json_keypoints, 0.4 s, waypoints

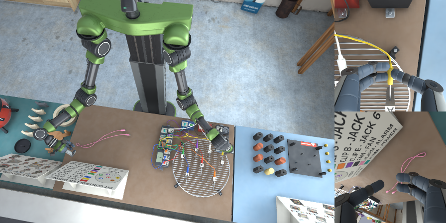R 586 -375 1006, -9 39 -91, -64 -73 -25, 22, tips 0 -20 129, 12 19 131, -12 19 131. L 432 610 923, -7 0 -100, 11 99 -1, 2, tips 0 10 126, 12 -10 130, -12 -10 130. Base. Camera 839 286 2389, -40 -6 -91, -14 99 0
{"right": {"points": [596.4, -422.5, 1115.4, 599.5, -359.8, 1010.9, 572.3, -390.6, 1000.3], "thumb": [0.0, -20.3, 129.2], "index": [11.5, 19.5, 130.7], "middle": [-11.5, 18.9, 130.6]}, "left": {"points": [440.7, 609.8, 1042.2, 432.9, 621.1, 922.4, 430.6, 599.0, 922.6], "thumb": [0.0, 9.5, 125.8], "index": [11.5, -9.6, 129.7], "middle": [-11.5, -10.0, 130.0]}, "base": [0.0, 0.0, 0.000]}

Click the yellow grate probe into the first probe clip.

{"right": {"points": [596.9, -422.7, 1115.2, 600.0, -359.9, 1010.8, 572.7, -390.8, 1000.1], "thumb": [0.0, -20.1, 129.1], "index": [11.5, 19.2, 130.5], "middle": [-11.5, 19.1, 131.0]}, "left": {"points": [454.1, 609.1, 1042.8, 446.3, 619.5, 923.1, 444.1, 599.6, 923.2], "thumb": [0.0, 1.5, 121.3], "index": [11.5, -1.1, 124.8], "middle": [-11.5, -1.1, 125.1]}, "base": [-0.1, 0.0, 0.001]}
